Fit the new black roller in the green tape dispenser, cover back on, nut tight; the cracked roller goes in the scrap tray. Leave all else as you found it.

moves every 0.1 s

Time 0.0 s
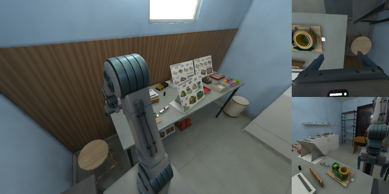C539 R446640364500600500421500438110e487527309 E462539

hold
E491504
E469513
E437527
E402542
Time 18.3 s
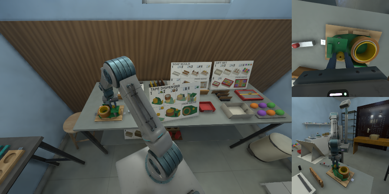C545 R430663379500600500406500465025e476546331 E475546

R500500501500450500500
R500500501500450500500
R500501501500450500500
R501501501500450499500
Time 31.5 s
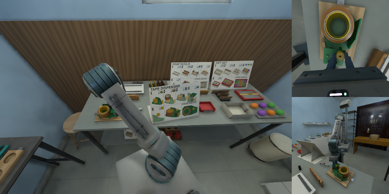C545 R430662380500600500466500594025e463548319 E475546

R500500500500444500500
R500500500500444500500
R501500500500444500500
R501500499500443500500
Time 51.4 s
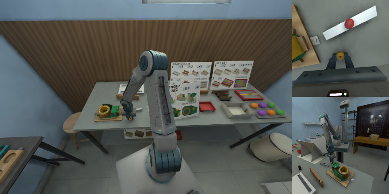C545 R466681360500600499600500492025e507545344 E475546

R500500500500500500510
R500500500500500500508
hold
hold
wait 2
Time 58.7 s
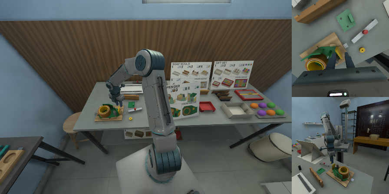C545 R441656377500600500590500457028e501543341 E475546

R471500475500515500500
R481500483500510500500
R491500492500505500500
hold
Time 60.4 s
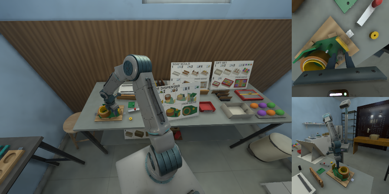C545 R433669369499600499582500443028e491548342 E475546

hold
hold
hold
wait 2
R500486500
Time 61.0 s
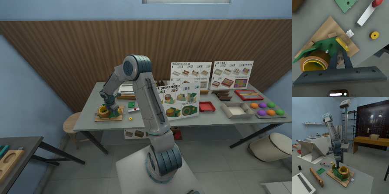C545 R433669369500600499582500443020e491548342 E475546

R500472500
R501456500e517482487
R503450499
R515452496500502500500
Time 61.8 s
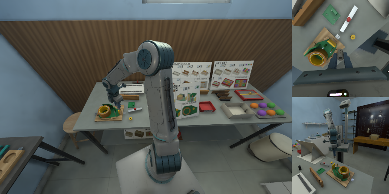C545 R449643365499600499579500438020e508531326 E475546

R555500485500505499500
R555500486500506500500
R555500487499506500500
R556500488499506500500
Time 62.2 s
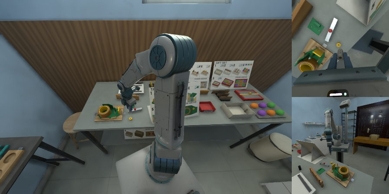C545 R471643359499600499573500432020e517524313 E475546

R556500489499505499500
R556500491500505499500
R556500493500506499500
R557500495500506500500
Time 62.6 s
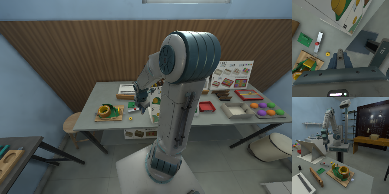C545 R495643356499600499568500426020e521520301 E475546

R557500496500506500500
R557499497500506499500
R557499498500505499500
R557500499499505499500
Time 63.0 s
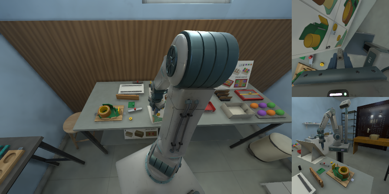C545 R518643355499600500561500421020e524519296 E475546

R557500499499506499500
R557500499500506499500
R557500499500506500500
R557500499500505500500
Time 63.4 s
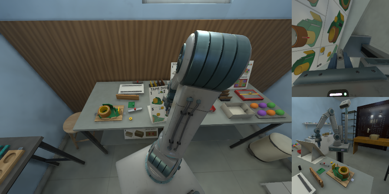C545 R542643355499600499555500416020e529520296 E475546

R557500499500505499500
R556500499500506499500
R556500501500506499500
R557501504500506499500e530508509
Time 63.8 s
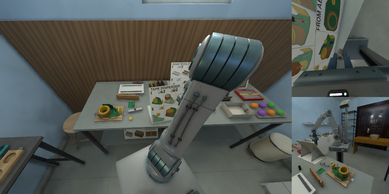C545 R565643355499600499548500412020e538522299 E475546

R556501507500506500500
R555502511500506500500
R554504515500506499500
R553505519500506499500
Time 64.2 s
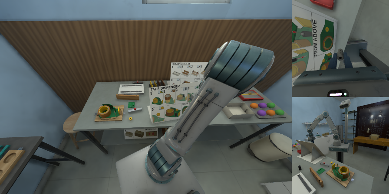C545 R588644359499600499540499408020e552527304 E475546

R552505522500506499500
R550506525500506500500
R548507529500506499500
R546508532500505499500
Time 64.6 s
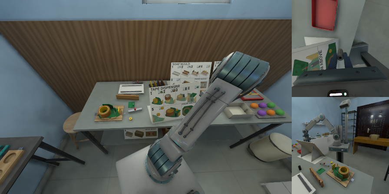C545 R608647370499600499532499405020e565537313 E475546

R545508534501505499500
R544508535501506500500
R543509535501506500500
R540513533500506499500
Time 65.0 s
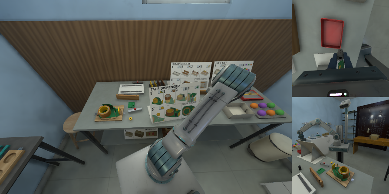C545 R627651384499600499525499403020e577552324 E475546

R536518529500506499500
R524521519500505499500
R511521509
R502513503501501499500
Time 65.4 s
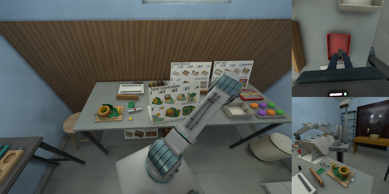C545 R637659392499600498518498402020e583567331 E475546

hold
hold
hold
hold
R499510500
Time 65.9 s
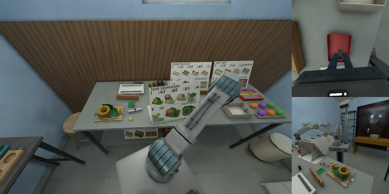C545 R637660393500600499518499402020e583567332 E475546

R498521501
R498525502
R499522502
R499516501
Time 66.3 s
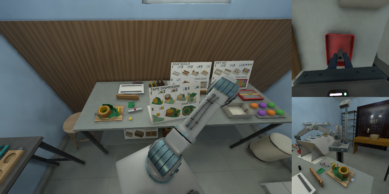C545 R637669393500600499518499402020e585571333 E475546

R499512500
R499506500
hold
hold
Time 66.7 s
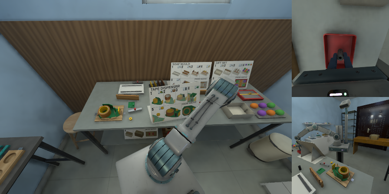C545 R636672393500600499518499402020e585573334 E475546

R500500500500500500513
hold
hold
hold
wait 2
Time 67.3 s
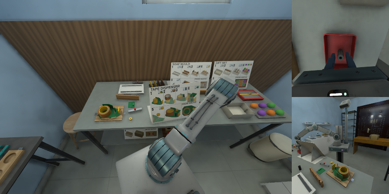C545 R636672393500600499518499402033e585573334 E475546

R500486500
R499470500
R496454500
R492447500500499500500
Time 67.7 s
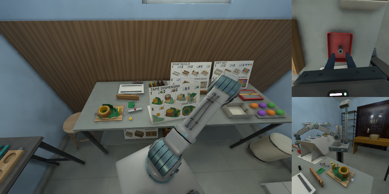C545 R635659393500600499518499402033e583567332 E475546

R486444500500498501500
R479445500500497501500
R474447501499496500500
R472448501499496500500
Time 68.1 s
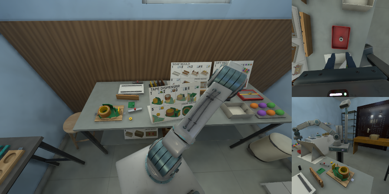C545 R627636394500600499523499403033e576554328 E475546

R472449501500496500500
R472449500500496500500
R470450502500496501500
R467452503499496501500
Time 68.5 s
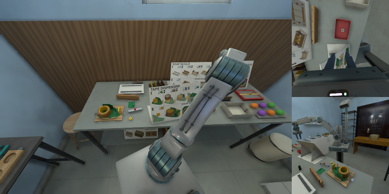C545 R615615394500600500528500404033e566543323 E475546

R464455505500496500500
R460458506500495500500
R455463509500495501500
R452469512499495501500
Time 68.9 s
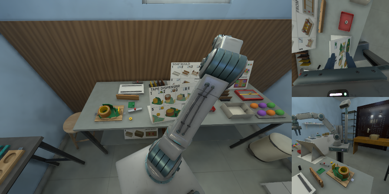C545 R598599397499600499535500406033e557536320 E475546

R449477514500496500500
R447482516500496500500
R445489517500495500500
R445495519500495500500
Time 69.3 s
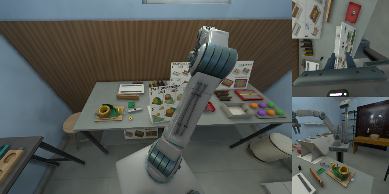C545 R575592403500600499541499409033e547532320 E475546

R445501519500496500500
R445505520500496501500
R447513521500495501500
R450519521500495500500
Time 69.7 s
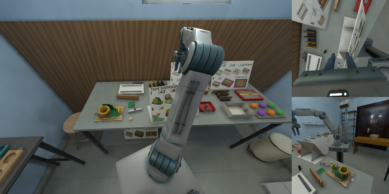C545 R553596411500600499547499412033e541532324 E475546

R453526521500495500500
R456531521500495500500
R462539520500495501500
R466544519500496501500
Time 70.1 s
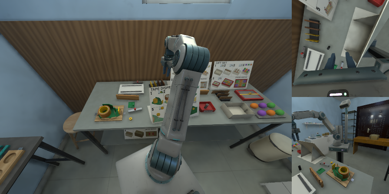C545 R536609419499600498553499415033e537536332 E475546

R472547517501496500500
R475550516501496500500
R478552515500496500500
R479552516500495500500
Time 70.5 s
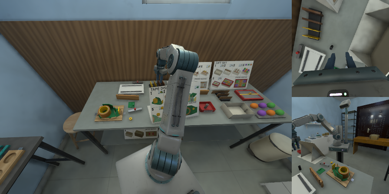C545 R525630426500600498557499418033e534543342 E475546

R479552516501495500500
R479552516501496500500
R480551515500496500500
R481549515500496500500
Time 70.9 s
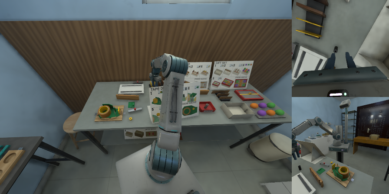C545 R517652432500600498563499422033e532555352 E475546

R485540511
R490527507501498501500
R495513503
hold
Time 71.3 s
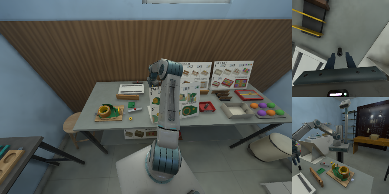C545 R513662435499600499564500423033e530562358 E475546

R500500500
hold
R500501500
R496507498
R493514497
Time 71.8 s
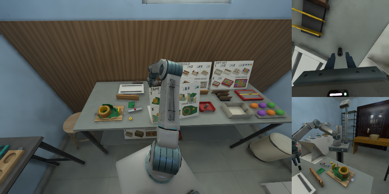C545 R512664434499600499564500423033e530563358 E475546

R494519497
R497520498
R499517499
R499514500501500500500
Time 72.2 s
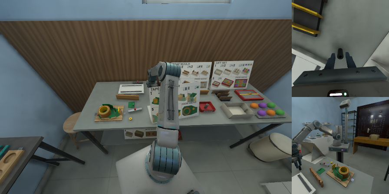C545 R511671433499600499564500423033e529566360 E475546

R499508500
hold
hold
R500500500500500500467
hold
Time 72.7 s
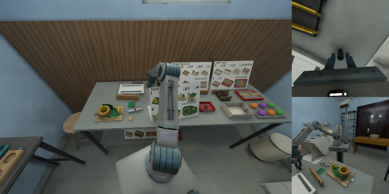C545 R511672433499600500564500423025e529566361 E475546

hold
hold
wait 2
R500487500
R499473499
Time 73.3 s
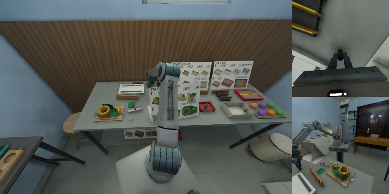C545 R511671433499600499564500423020e529566360 E475546

R494459494
R486455487500499500500
R473462479500497500500
R463475471499496500500
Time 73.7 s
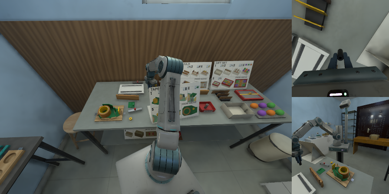C545 R505654429499600500566501425020e526555353 E475546

R458488467499496500500
R457494465499496500500
R456497464500496500500
R455498465500496500500
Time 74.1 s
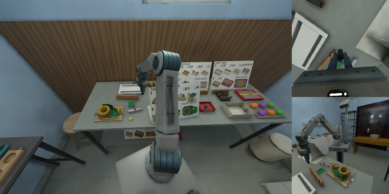C545 R488651414499600500570500429020e519546346 E475546

R456498465500495500500
R456497465499495500500
R456496465500496500500
R456497465500496500500
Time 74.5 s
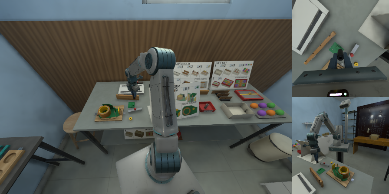C545 R470650400500600500574500433020e511541340 E475546

R456497465500496500500
R456497465499496500500
R456497464499496500500
R456497464500496501500
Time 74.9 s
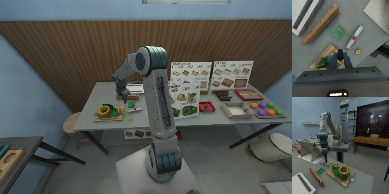C545 R452649385500600499578499438020e503538335 E475546

R457498465500496501500
R459497468500496500500
R467498474500497500500
R477498482500498500500
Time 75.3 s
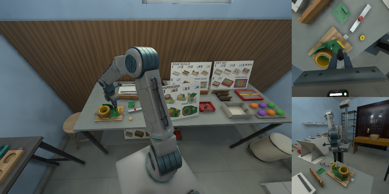C545 R436648371500600499581500442020e495537331 E475546

R489499491
hold
hold
hold
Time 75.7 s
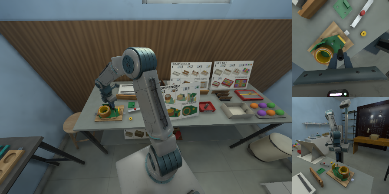C545 R433647369500600499582500442020e494537331 E475546

R501508500
R501516500499500499500
R500519500
R499516500
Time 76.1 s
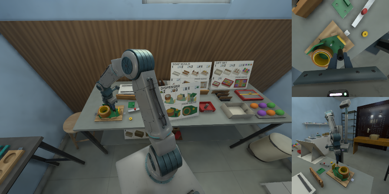C545 R433653369501600498582498442020e492540333 E475546

R500518499
R501523500
R500528500
R500529500
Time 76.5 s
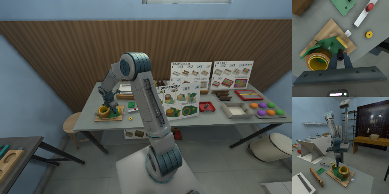C545 R433663369501600498582498442020e489544336 E475546

R500524499
R500516500
R500507500
R500502500
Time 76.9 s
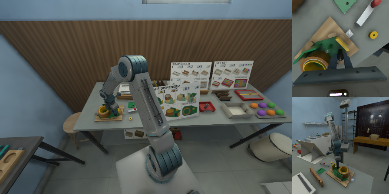C545 R433669369501600498582499442020e487547339 E475546

hold
hold
R500501500500500500510
R500501500500500500508
hold
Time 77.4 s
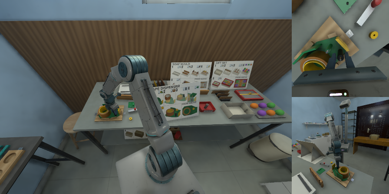C545 R433669369501600499582499442028e487547339 E475546

hold
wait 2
R500487500
R502474502500499500506
R512470510500495500500
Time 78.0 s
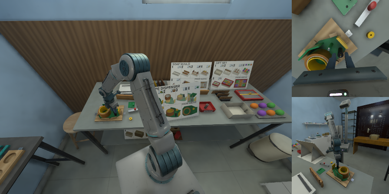C545 R433662370500600499582499443034e488545338 E475546

R525477521500490500500
R535487530500486500500
R541495535500484500500
R542500537500483500500
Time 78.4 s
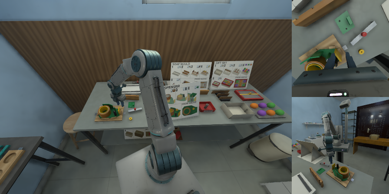C545 R448658382501600499592499461034e499542339 E475546

R542501538500482500500
R541503536500482500500
R539508533500482500500
R530519526500482501500
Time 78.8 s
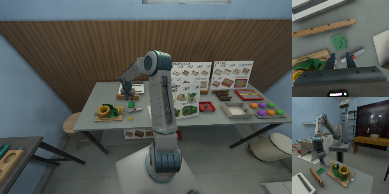C545 R464660397500600499599500486034e511546346 E475546

R521528519500482501500
R511530510500486500500
R505524504500490500500
R501513501
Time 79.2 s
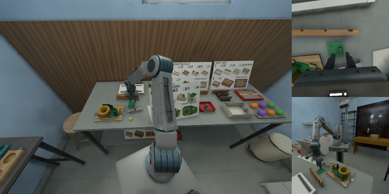C545 R468671400499600498600501505034e515554353 E475546

hold
R500500500
hold
R500502500
R500509500
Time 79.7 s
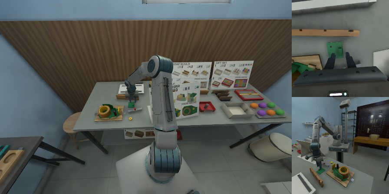C545 R468672400499600499600501505034e515555353 E475546

R499517499
R499520499
R499517499501500500500
R500510500
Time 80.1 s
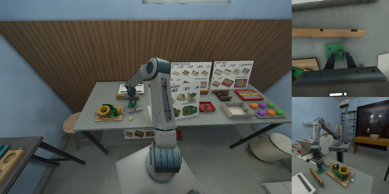C545 R468679400499600499600501505034e513558356 E475546

hold
hold
R500500500500500500466
hold
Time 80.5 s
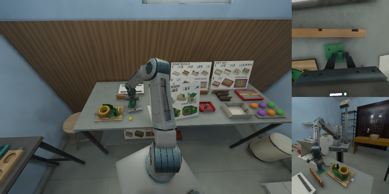C545 R468680400500600500600501505017e513559356 E475546

hold
hold
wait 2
R500487500
R500472499
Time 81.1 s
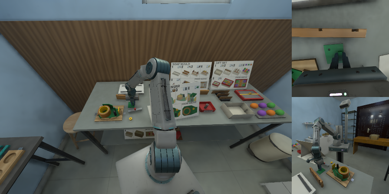C545 R468678400500600499600501505012e513558356 E475546

R497457497
R492453493
R481458484
R471468474
